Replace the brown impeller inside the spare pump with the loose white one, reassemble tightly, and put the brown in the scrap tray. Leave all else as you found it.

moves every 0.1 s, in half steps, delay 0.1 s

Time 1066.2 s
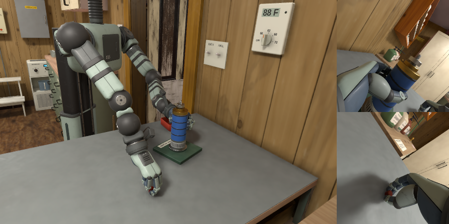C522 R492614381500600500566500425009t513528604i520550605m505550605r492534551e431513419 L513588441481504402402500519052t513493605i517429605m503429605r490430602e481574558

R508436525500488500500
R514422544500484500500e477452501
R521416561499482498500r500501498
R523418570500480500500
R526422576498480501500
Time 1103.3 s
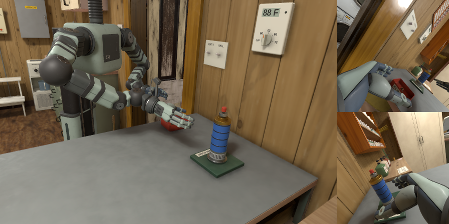C522 R520578433593531520521500402080t513493604i518585605m503586605r490586602e417537415 L488592538515504401401501485080t513507604i517414605m503414606r489414603e459570639

done
